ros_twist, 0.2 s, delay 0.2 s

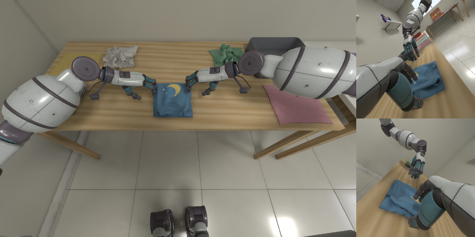R 636 -148 883, 17 25 -95, 25 92 29, 56, tips 21 20 153, 30 96 154, 6 96 154. L 642 104 881, 13 -26 -96, -12 95 -28, 56, tips 21 -20 153, 30 -96 155, 6 -96 155. Base. Head -6 60. Camera 200 -7 1383, 50 -5 -86, -11 -99 0

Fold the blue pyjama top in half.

right_twist: {linear: {x: 0.024, y: 0.036, z: -0.039}, angular: {x: 0.30, y: 0.07, z: -0.26}}
right_gripper: {position: 0.056}
right_thumb: {thumb_x: 0.000, thumb_y: 0.000, thumb_z: 0.000}
right_index: {index_x: 0.000, index_y: 0.000, index_z: 0.000}
right_middle: {middle_x: 0.000, middle_y: 0.000, middle_z: 0.000}
left_twist: {linear: {x: 0.028, y: -0.038, z: -0.037}, angular: {x: -0.29, y: 0.09, z: 0.27}}
left_gripper: {position: 0.056}
left_thumb: {thumb_x: 0.000, thumb_y: 0.000, thumb_z: 0.000}
left_index: {index_x: 0.000, index_y: 0.000, index_z: 0.000}
left_middle: {middle_x: 0.000, middle_y: 0.000, middle_z: 0.000}
cmd_vel: {linear: {x: 0.000, y: 0.000}, angular: {z: 0.00}}
head: {pan: 0.00, tilt: 0.00}
